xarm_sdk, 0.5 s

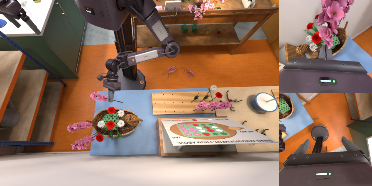R 402 -191 536, 0 -1 -100, 0 -100 1, 110. L 497 221 231, 76 17 -62, -15 -89 -43, 2. Base. Camera 659 493 960, -34 -16 -92, -39 92 -2
right.set_servo_cartesian([401.5, -191.3, 536.5, 179.6, -0.1, 0.0])
right.set_gripper_position(850)
left.set_servo_cartesian([497.5, 221.3, 231.1, -145.5, -40.7, -33.9])
left.set_gripper_position(19)
base.move(0.0, 0.0, 0.0)

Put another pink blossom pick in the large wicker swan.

right.set_servo_cartesian([401.6, -192.2, 536.3, 179.7, -0.1, 0.0])
left.set_servo_cartesian([568.7, 121.0, 201.6, -136.7, -32.6, -52.6])
left.set_gripper_position(3)
base.move(0.1, -0.1, 0.0)
